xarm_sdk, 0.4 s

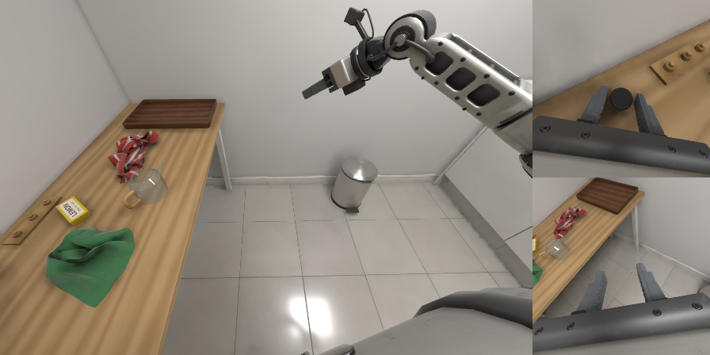R 566 -286 364, 66 38 -65, 50 -87 0, 47. L 493 660 27, 68 38 -62, 48 -88 0, 43. Base. Camera 117 -23 576, 66 -20 -73, -29 -96 0
right.set_servo_cartesian([566.5, -285.9, 363.8, 179.9, -49.6, 29.8])
right.set_gripper_position(360)
left.set_servo_cartesian([492.7, 659.6, 26.7, -179.8, -51.4, 28.8])
left.set_gripper_position(329)
base.move(0.0, 0.0, 0.0)

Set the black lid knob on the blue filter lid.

left.set_servo_cartesian([493.6, 659.4, 40.6, -179.8, -51.4, 27.7])
left.set_gripper_position(172)
